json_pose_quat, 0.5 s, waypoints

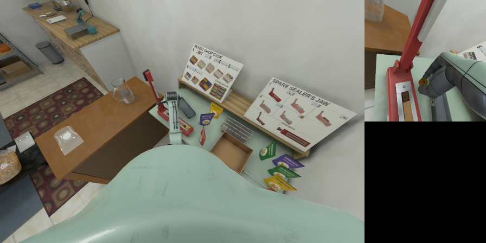R 731 15 851, -1 -1 -100, 100 2 -1, 11, tips 20 35 149, 21 76 150, 8 53 77, -13 51 68. Camera 97 -8 1644, 51 -6 -86, -12 -99 0
{"arm": {"position": [0.731, 0.015, 0.851], "rotation": [0.001, -0.700, -0.715, 0.005], "gripper": 0.011, "thumb": [0.020, 0.035, 0.149], "index": [0.021, 0.076, 0.150], "middle": [0.008, 0.053, 0.077], "ring": [-0.013, 0.051, 0.068]}}

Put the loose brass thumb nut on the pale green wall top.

{"arm": {"position": [0.773, 0.009, 0.799], "rotation": [0.000, -0.564, -0.826, -0.001], "gripper": 0.000, "thumb": [0.020, 0.046, 0.146], "index": [0.023, 0.067, 0.148]}}
